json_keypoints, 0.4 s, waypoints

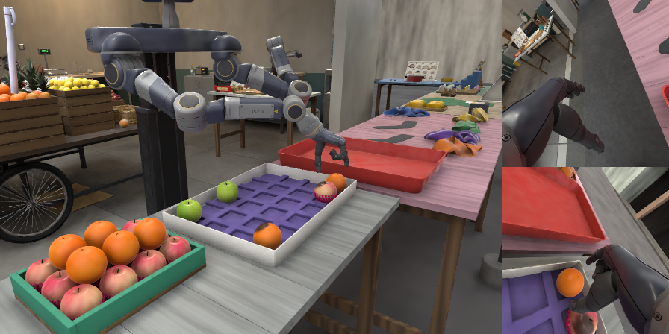R 600 228 900, 10 9 -99, 49 86 13, 54, tips 15 0 125, 15 94 126, 6 44 74, -10 40 66, -21 39 60. L 43 579 1068, 0 0 -100, 50 -87 1, 96, tips 15 12 123, 21 -106 124, 4 -106 125, -13 -107 122, -28 -104 102. Base. Camera 1243 -681 1257, -72 62 -31, 66 75 -1
{"right": {"points": [587.3, 217.7, 1018.7, 581.8, 196.4, 895.1, 617.7, 260.0, 904.5], "thumb": [15.4, 0.0, 124.6], "index": [14.7, 93.7, 125.6], "middle": [6.2, 43.7, 74.0], "ring": [-10.0, 40.0, 66.3], "little": [-21.1, 38.7, 59.7]}, "left": {"points": [42.9, 579.5, 1188.1, 72.0, 528.5, 1068.4, 14.4, 629.2, 1067.7], "thumb": [15.1, 12.0, 123.1], "index": [21.1, -105.7, 124.2], "middle": [4.0, -106.2, 125.3], "ring": [-12.5, -106.9, 121.5], "little": [-28.1, -104.4, 102.2]}, "base": [0.0, 0.0, 0.000]}

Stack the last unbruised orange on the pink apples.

{"right": {"points": [588.2, 224.6, 1018.0, 583.3, 203.7, 894.2, 619.3, 267.5, 904.1], "thumb": [15.4, -0.2, 124.5], "middle": [6.2, 43.9, 74.1], "ring": [-10.0, 40.0, 66.2], "little": [-20.8, 38.6, 59.8]}, "left": {"points": [42.7, 578.6, 1188.4, 71.9, 527.8, 1068.8, 14.3, 628.4, 1068.1]}, "base": [-0.2, -0.1, 0.000]}
